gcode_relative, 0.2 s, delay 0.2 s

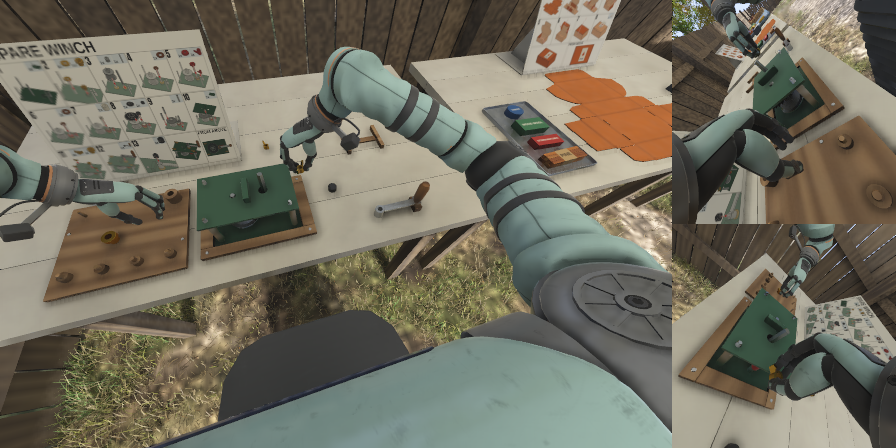R 484 -57 137, 1 -1 -100, 30 96 0, 9, tips 13 29 104, 20 50 105, 5 50 105. L 472 276 86, 0 0 -100, -27 96 0, 26, tips 13 -20 105, 20 -59 106, 5 -59 106. Base. Camera 129 -20 499, 47 -17 -87, -28 -96 4

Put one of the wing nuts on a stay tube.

T1 G91 G1 X-18.0 Y11.9 Z-0.3 A-0.3 B0.1 C-3.9 S0.0
